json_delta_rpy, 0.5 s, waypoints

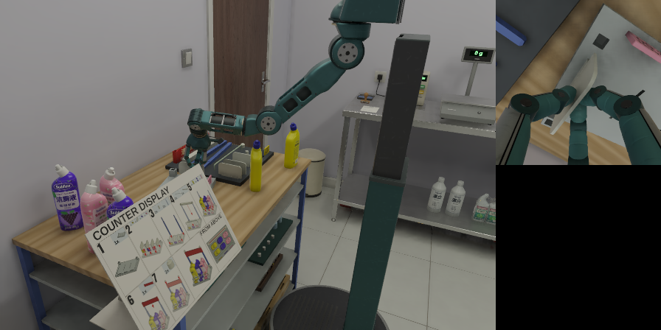R 621 77 85, 19 2 -98, -23 97 -3, 0, tips 0 -11 153, 6 4 151, -6 4 152. Base. Camera -140 1268 718, 37 -84 -41, -91 -41 2

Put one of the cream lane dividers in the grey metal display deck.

{"arm": {"position": {"x": 1.5, "y": 0.1, "z": -11.0}, "rotation": {"roll": -0.1, "pitch": 0.6, "yaw": -0.1}, "grip": 0.10, "thumb": {"thumb_x": 0.0, "thumb_y": 25.9, "thumb_z": -16.0}, "index": {"index_x": -17.0, "index_y": -21.0, "index_z": -17.0}, "middle": {"middle_x": 13.0, "middle_y": -18.0, "middle_z": -13.0}}, "base": {"forward": -0.1, "left": 0.0, "turn_left": 0.0}}
